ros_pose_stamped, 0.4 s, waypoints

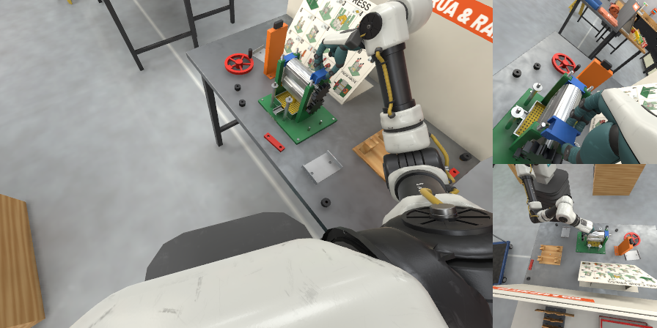R 526 -383 216, 2 3 -100, 95 32 3, 21, tips 15 29 124, 24 65 125, 6 65 125, -10 43 56, -22 42 51. Base. Camera 69 -22 638, 44 -12 -89, -25 -97 0
pose: {position: {x: 0.5255, y: -0.3827, z: 0.2157}, orientation: {x: 0.582, y: 0.813, z: 0.020, w: 0.000}}
gripper: {position: 0.0208}
thumb: {thumb_x: 0.0148, thumb_y: 0.0293, thumb_z: 0.1241}
index: {index_x: 0.0241, index_y: 0.0650, index_z: 0.1251}
middle: {middle_x: 0.0064, middle_y: 0.0652, middle_z: 0.1248}
ring: {ring_x: -0.0102, ring_y: 0.0433, ring_z: 0.0560}
little: {little_x: -0.0220, little_y: 0.0421, little_z: 0.0509}
base: {forward: 0.0000, left: 0.0000, turn_left: 0.000}

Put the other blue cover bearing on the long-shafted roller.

pose: {position: {x: 0.5247, y: -0.3841, z: 0.2138}, orientation: {x: 0.586, y: 0.810, z: 0.018, w: 0.005}}
gripper: {position: 0.0055}
thumb: {thumb_x: 0.0168, thumb_y: 0.0504, thumb_z: 0.1171}
index: {index_x: 0.0225, index_y: 0.0541, index_z: 0.1220}
middle: {middle_x: 0.0055, middle_y: 0.0562, middle_z: 0.1208}
ring: {ring_x: -0.0107, ring_y: 0.0437, ring_z: 0.0554}
little: {little_x: -0.0216, little_y: 0.0421, little_z: 0.0510}
base: {forward: -0.0001, left: 0.0000, turn_left: 0.000}
